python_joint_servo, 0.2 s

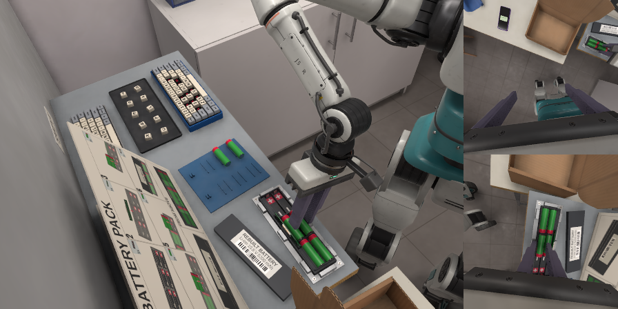R joints -47 126 31 132 78 -61 11, 388 -295 30, 22 -12 -97, 85 -47 25, 25. L joints 141 31 -93 108 -41 97 -100, 291 92 325, 0 0 -100, 0 -100 0, 128. Torso joints 391. Base. Camera 766 -168 719, -51 -39 -77, -52 85 -8
right.servo_j([-0.813, 2.198, 0.547, 2.306, 1.366, -1.063, 0.199])
right.gripper.move(0.025)
left.servo_j([2.462, 0.533, -1.630, 1.889, -0.716, 1.698, -1.748])
left.gripper.move(0.128)
torso.move(0.391)
base.move(0.000, 0.000, 0.000)

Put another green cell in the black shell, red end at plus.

right.servo_j([-0.795, 2.186, 0.562, 2.294, 1.415, -1.080, 0.156])
left.servo_j([2.461, 0.533, -1.630, 1.891, -0.717, 1.697, -1.747])
